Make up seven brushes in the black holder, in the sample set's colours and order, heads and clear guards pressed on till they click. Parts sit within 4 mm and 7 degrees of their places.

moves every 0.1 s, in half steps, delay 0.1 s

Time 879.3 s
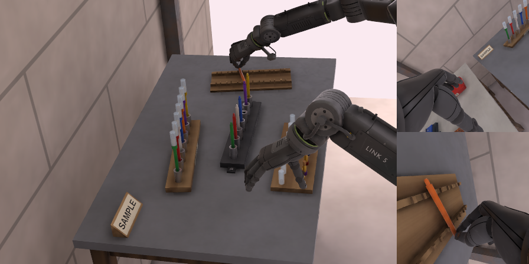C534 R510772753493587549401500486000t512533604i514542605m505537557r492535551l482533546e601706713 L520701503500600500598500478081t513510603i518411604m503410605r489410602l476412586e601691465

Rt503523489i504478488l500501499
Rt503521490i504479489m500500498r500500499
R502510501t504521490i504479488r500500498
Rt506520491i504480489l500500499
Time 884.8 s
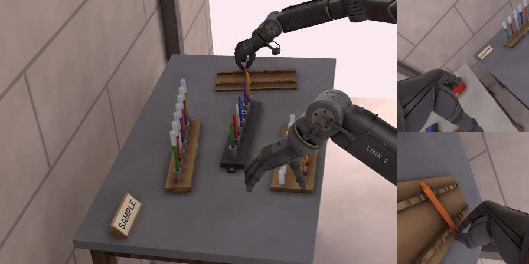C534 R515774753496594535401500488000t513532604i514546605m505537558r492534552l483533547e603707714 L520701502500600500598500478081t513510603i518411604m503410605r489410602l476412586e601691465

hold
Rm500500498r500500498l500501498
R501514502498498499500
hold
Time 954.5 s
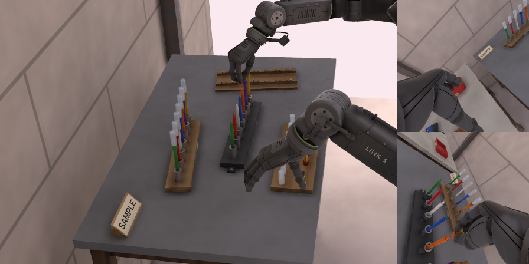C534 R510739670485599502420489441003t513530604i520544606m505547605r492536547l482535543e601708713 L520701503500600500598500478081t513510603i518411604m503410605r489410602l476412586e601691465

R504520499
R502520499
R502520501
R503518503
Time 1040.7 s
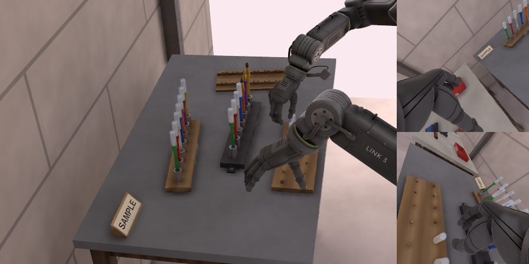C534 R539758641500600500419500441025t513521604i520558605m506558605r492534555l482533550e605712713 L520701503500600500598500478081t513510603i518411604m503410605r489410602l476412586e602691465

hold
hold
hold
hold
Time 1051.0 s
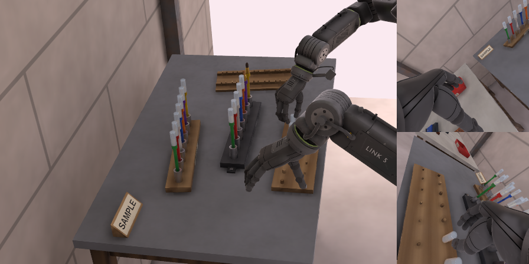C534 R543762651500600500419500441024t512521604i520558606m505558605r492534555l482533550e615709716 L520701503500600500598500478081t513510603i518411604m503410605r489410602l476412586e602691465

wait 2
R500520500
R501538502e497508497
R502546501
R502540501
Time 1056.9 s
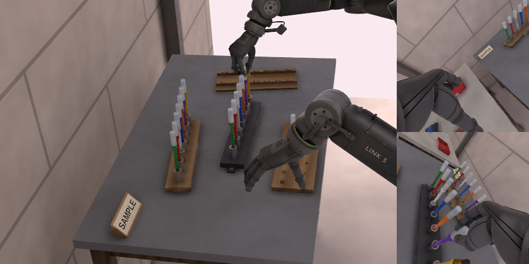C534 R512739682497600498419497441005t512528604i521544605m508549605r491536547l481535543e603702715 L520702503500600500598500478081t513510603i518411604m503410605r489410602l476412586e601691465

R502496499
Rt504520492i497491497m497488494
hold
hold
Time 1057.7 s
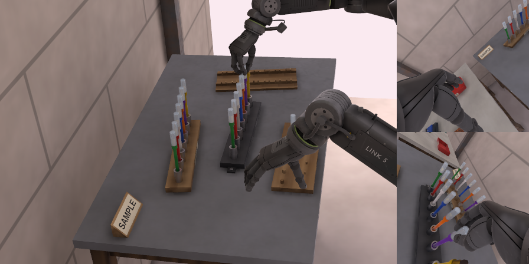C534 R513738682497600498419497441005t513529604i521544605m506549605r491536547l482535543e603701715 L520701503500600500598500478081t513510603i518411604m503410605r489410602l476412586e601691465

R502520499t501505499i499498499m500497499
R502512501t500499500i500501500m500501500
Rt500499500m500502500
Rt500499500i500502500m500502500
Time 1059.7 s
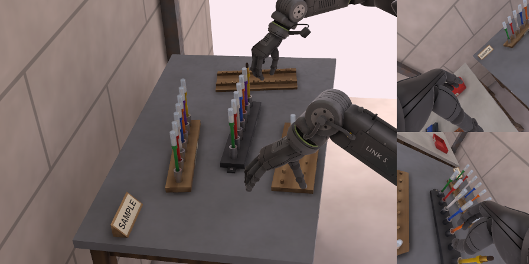C534 R530739672498600500412498452025t512521604i520558605m506558605r491534555l482533550e615698719 L520701503500600500598500478081t513510603i518411604m503410605r489410602l476412586e601691465

R575590455499518498500e536506503
R566590460499516498500
R553582467499512498500
R539570477
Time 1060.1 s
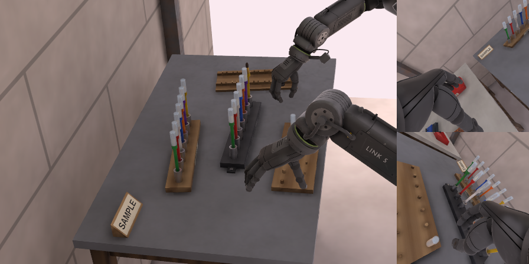C534 R542754664499600500408499462025t512521604i520558605m506558605r491534555l482533550e622700719 L520701503500600500598500478081t513510603i518411604m503410605r489410602l476412586e601691465

R524546487
R511524495
hold
hold
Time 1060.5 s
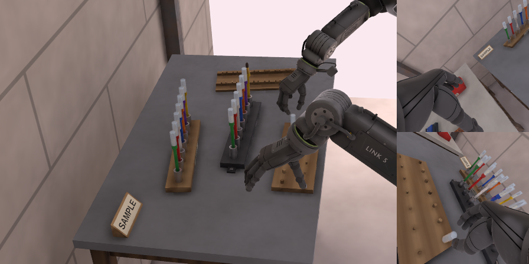C534 R546762662500600500407500464025t512521604i520558605m506558605r491534555l482533550e623702719 L520701503500600500598500478081t513510603i518411604m503410605r489410602l476412586e601691465

hold
R500520500
R500538500
R500546500
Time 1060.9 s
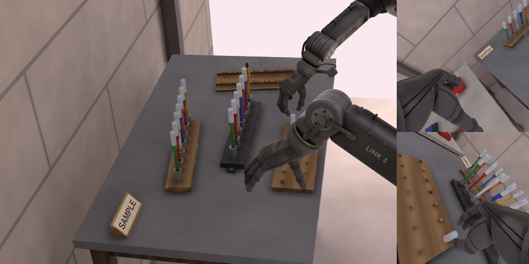C534 R546763662500600500407500464025t512521604i520558605m506558605r491534555l482533550e623703719 L520701503500600500598500478081t513510603i518411604m503410605r489410602l476412586e601691465

R500542500
R502528499
hold
hold
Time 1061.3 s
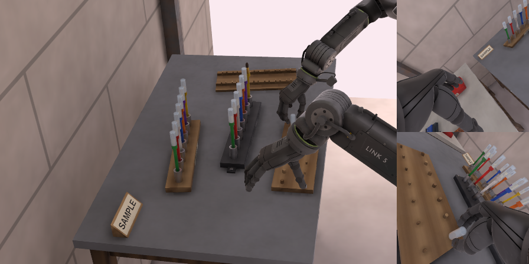C534 R546770662500600500407500464025t512521604i520558605m506558605r491534555l482533550e622706718 L520701503500600500598500478081t513510603i518411604m503410605r489410602l476412586e601691465

Rt500502500i500497500m500497500
Rt500504500i500494500m500495500
Rm500495500
Rt500504500i500494500m500495500
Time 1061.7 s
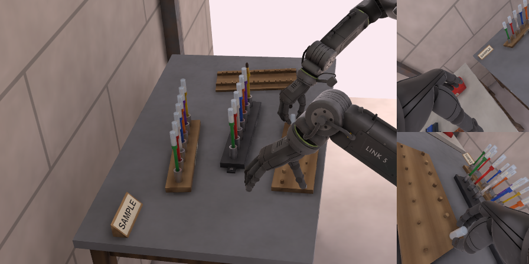C534 R546770662500600500407500464019t513523604i520555606m506555605r491534555l482533550e622706718 L520701503500600500598500478081t513510603i518411604m503410605r489410602l476412586e601691465

Rt500503500i500494500m500495500
Rt500503500i500494500m500495500
Rt500503501i500494500m500494500
Rt500499500i499495499m500499499
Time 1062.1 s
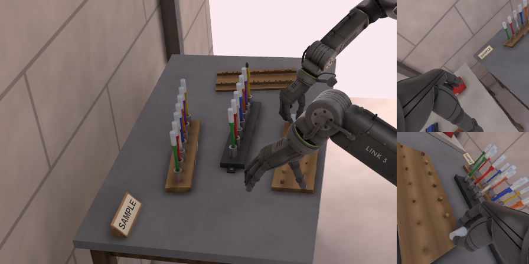C534 R546770662500600500407500464010t513526604i521548606m506549606r491534555l482533550e622706718 L520701503500600500598500478081t513510603i518411604m503410605r489410602l476412586e601691465

Rt501506498m499497498
Rt501514495i498494497m499494496r500500498l500500498
R500498500t502517494
R500478500i498493497r500500498
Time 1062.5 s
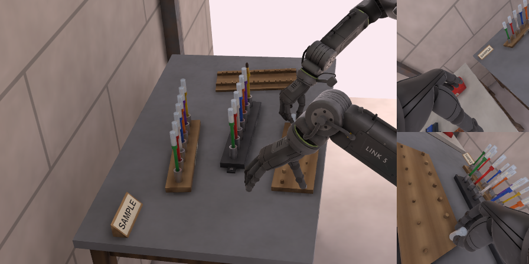C534 R546770662500600500407500464008t512527604i520547606m505548605r491534554l482533549e622706718 L520701503500600500598500478081t513510603i518411604m503410605r489410602l476412586e601691465

R501454502i498492497m500493498r500500498l501500498
R494424508i498491496r500500498
R484400519m500493497r500500498l501500498
R471390531501500502500
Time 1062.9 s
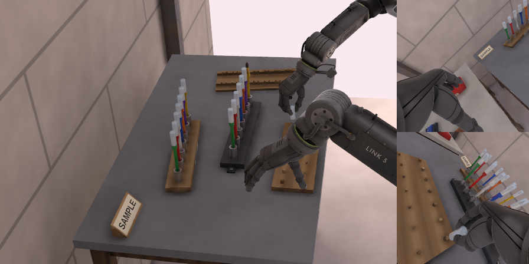C534 R545761662500600500407500464007t513528604i520547605m506548605r491534552l483533547e623703719 L520701503500600500598500478081t513510603i518411604m503410605r489410602l476412586e601691465

R460388544t502516495i498490497m499492496r500500498l500500498
R447396556499500504500t502517494r500500498
R437404565r500500498l500500498
R429414573499500504500i497490496r500501498
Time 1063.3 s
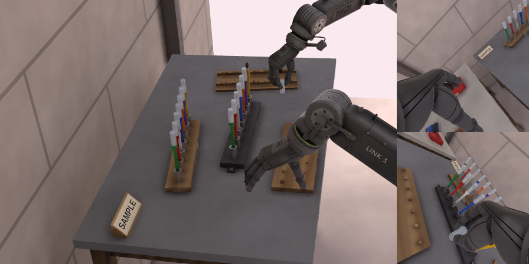C534 R537742670498600500407498464006t513528604i521547606m505547605r492534550l482533545e623697720 L520701503500600500598500478081t513510603i518411604m503410605r489410602l476412586e601691465

R424424578501500504500
R422438581
R424452578501500504500e455496494
R434476570t502516494r500501499l500501499
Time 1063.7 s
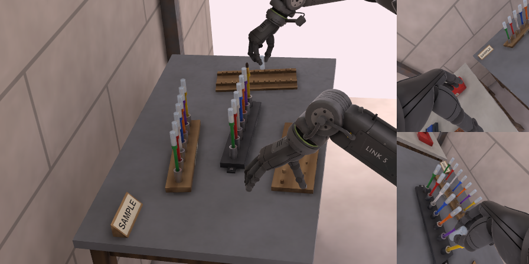C534 R524729684497600500407497464006t512528604i520547606m505547605r492535548l482533544e617695720 L520701503500600500598500478081t513510603i518411604m503410605r489410602l476412586e601691465

R445496558
R466508536
hold
hold
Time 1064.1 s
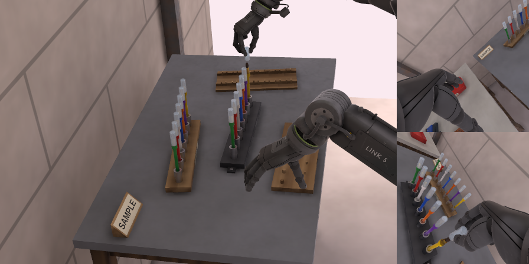C534 R515727693496600499407496463006t512528604i520547606m505547605r492536548l482534543e610696718 L520701503500600500598500478081t513510603i518411604m503410605r489410602l476412586e602691465

R502502501
hold
hold
R502508501496502501500t502519493i497488495m500491496r500501499l500501500
R502516501492502500500t502520492m500491495
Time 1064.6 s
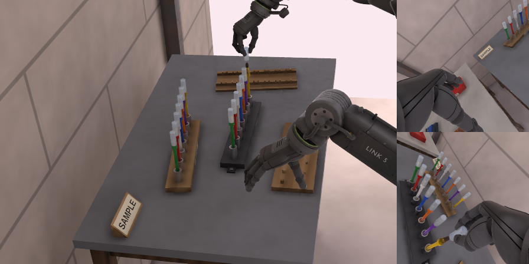C534 R515728693495600500407496464006t512528604i520547606m505547605r492536548l482534543e610696718 L520701503500600500598500478081t513510603i518411604m503410605r489410602l476412586e602691465

R502524501
R502530501
R502534499
R502538499
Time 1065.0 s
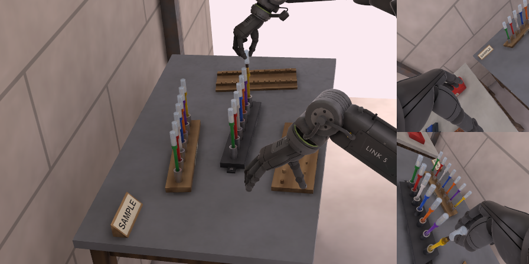C534 R515731693496600496407495464006t512528604i520547606m506548605r492536547l482535543e610697718 L520701503500600500598500478081t513510603i518411604m503410605r489410602l476412586e602691465

R502536499
R501534502
R501532502
R500528500
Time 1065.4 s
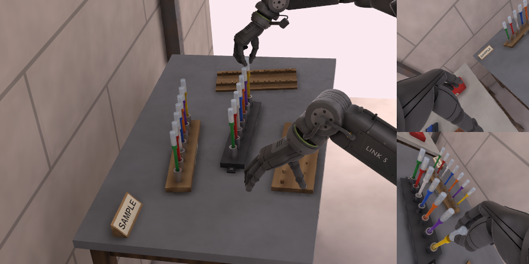C534 R515737693496600496407495464006t512528604i520547606m506548605r492536547l482535543e611699718 L520701503500600500598500478081t513510603i518411604m503410605r489410602l476412586e602691465

R502524499
R502524499
R502524501
R501520502t505520493m499490496
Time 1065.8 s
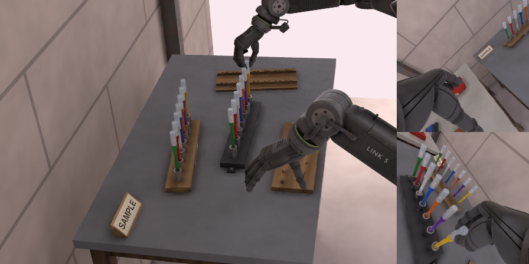C534 R515740693495600497407494465006t511529604i520547606m506548605r492536547l482535543e611700718 L520701502500600500598500478081t513510603i518411604m503410605r489410602l476412586e602691465

R501506502
R502494499
R502486499t506520492i497487494
R502482499
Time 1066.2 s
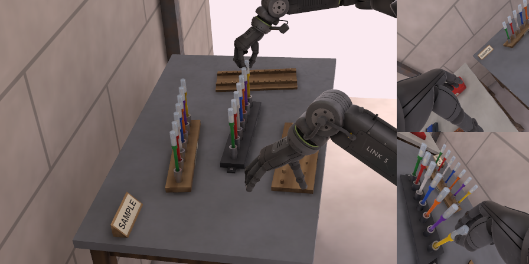C534 R515740693495600497407494465006t511528604i520547606m505547605r492536547l482535543e611700718 L520702502500600500598500478081t513510603i518411604m503410605r489410602l476412586e602691465

hold
R502492499
hold
hold
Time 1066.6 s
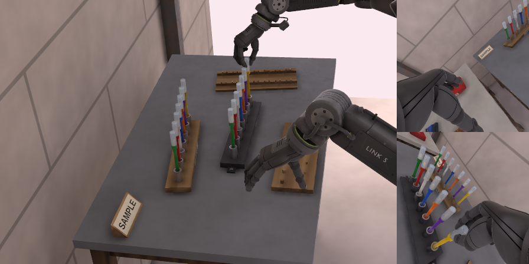C534 R515738693495600496407494464006t512528604i520547606m505547605r492536547l482535543e611699718 L520701503500600500598500478081t513510603i518411604m503410605r489410602l476412586e602691465

hold
hold
R502512499
R502520499t503515495i497489496m500493497
R502520501t501505499i499496499m500498499
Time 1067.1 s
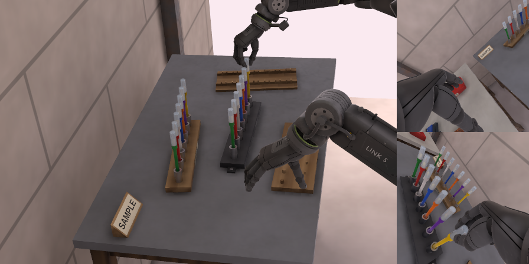C534 R515739693495600496407494465006t513528604i520547606m505547605r492536547l482535543e611699718 L520701503500600500598500478081t513510603i518411604m503410605r489410602l476412586e602691465

Rt500499500i500501500m500501500
R502504499t500499500m500502500
Rt500499500i500502500m500502500
Rt500498500i500502500m500503500
Rt500495500i500507499m500507500r500499501l500500501
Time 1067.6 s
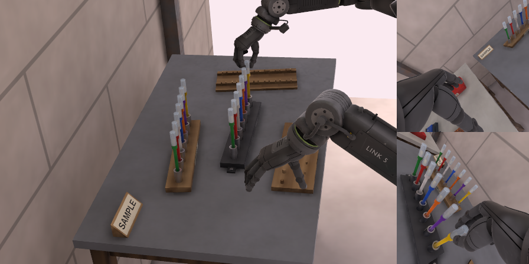C534 R515740693495600496407494465010t512526604i521550606m505549605r492536547l482535543e611700718 L520701503500600500598500478081t513510603i518411604m503410605r489410602l476412586e602691465

Rt500492500i499509499m500509500l500500502
Rt500495500i500507499r500498505l501498504
Rt500499500i500503500m500503500r500499503l500499503
R502496499r500499506l501498503
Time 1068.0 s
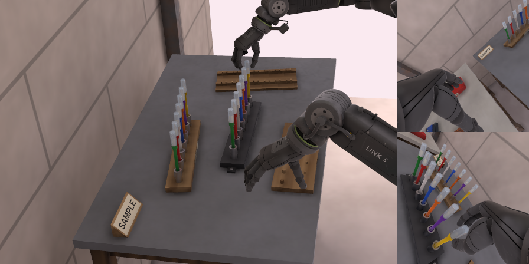C534 R515741693496600496407495465025t512520604i520558605m505557605r492535549l482535545e611700718 L520701503500600500598500478081t513510603i518411604m503410605r489410602l476412586e602691465

R502474499l501499503
R502448501r500499504
R509420504r500500502
R521406509t500497500i500503500m500503500l500500501
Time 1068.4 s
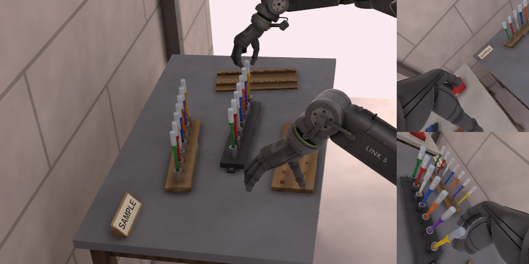C534 R515737693495600496407494464024t512521604i520558605m505558605r492534554l483533549e611699718 L520701503500600500598500478081t513510603i518411604m503410605r489410602l476412586e602691465

R551418519t500491500i500508500m500509500
R579440531t500486500i500513500m500514500
R597466538t500483500i500516500m500517500
R602482539t500482500i500518500m500517500
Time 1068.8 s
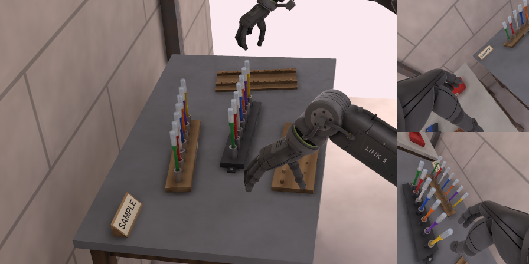C534 R522723696495600497407494465039t512513605i520566605m505566605r492534555l482533550e617694720 L520702503500600500598500478081t513510603i518411604m503410605r489410602l476412586e602691465

R592494535t500482499i500518499m500517500
R574500530t500487499m500513500
R548502518
hold
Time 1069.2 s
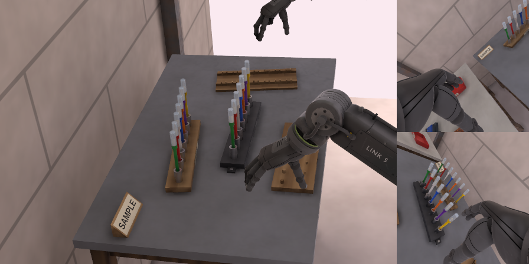C534 R538720702495600497407494465080t512492604i520588605m506587606r492534556l482533550e634686721 L520701503500600500598500478081t513510603i518411604m503410605r489410602l476412586e602691465

hold
hold
hold
hold
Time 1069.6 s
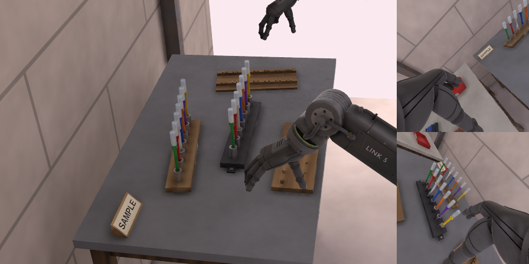C534 R540720703495600496407494465080t512490603i520589604m506590606r492534556l482533550e637684720 L520701503500600500598500478081t513510603i518411604m503410605r489410602l476412586e602691465

hold
hold
hold
hold
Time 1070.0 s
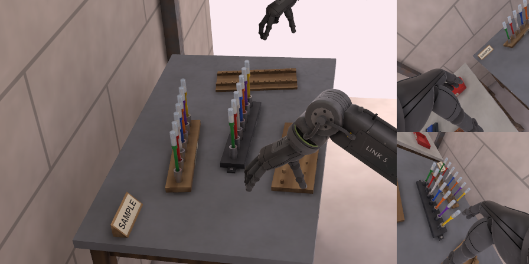C534 R541720703496600496407495465080t512490603i520589604m506590606r492534556l482533550e637684720 L520701503500600500598500478081t513510603i518411604m503410605r489410602l476412586e602691465

hold
hold
hold
hold
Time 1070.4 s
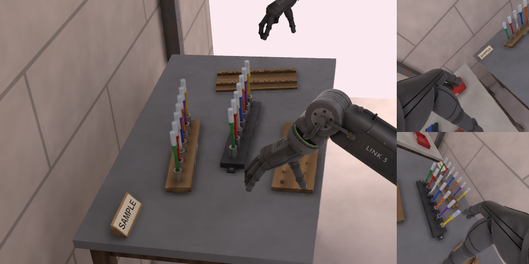C534 R540720703496600496407495465080t512490603i520589604m506590606r492534556l482533550e637684720 L520701503500600500598500478081t513510603i518411604m503410605r489410602l476412586e602691465

done
